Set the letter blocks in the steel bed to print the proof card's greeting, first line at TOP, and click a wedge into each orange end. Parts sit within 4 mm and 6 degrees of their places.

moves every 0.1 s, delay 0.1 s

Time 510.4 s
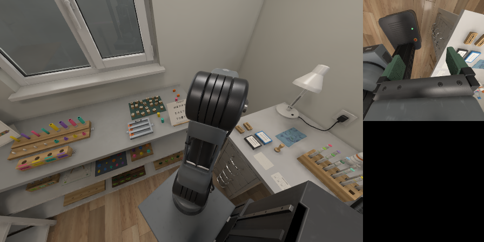C548 R542624364500600500572500569094e514537294

hold
B500500496
B502500484
B503500468
B505500453
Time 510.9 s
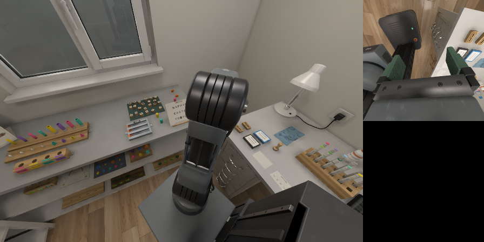C548 R542624364500600500572500569094e514537293

R501500500 B506500442
R501500500 B506500435
B507500431
B507499430
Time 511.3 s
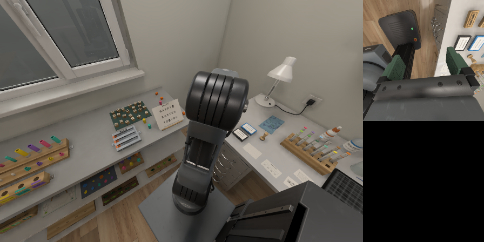C548 R543624364500600500572500569094e513537293

B507500432
B506500440
B505500450
B504500462
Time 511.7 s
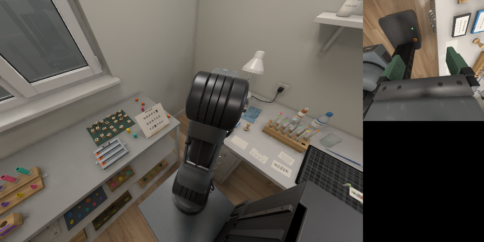C548 R543624364500600500572500569094e514537293

B502500477
R499500500 B502500492
B509500503
B523500510
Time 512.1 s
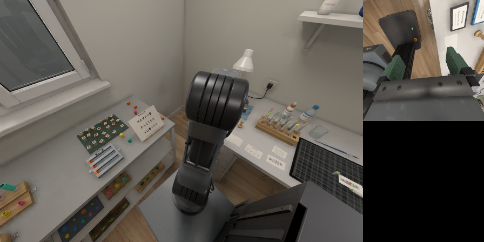C548 R542624365500600500572500569094e514537294

B537500514
B547501517
B554501519
B556501518
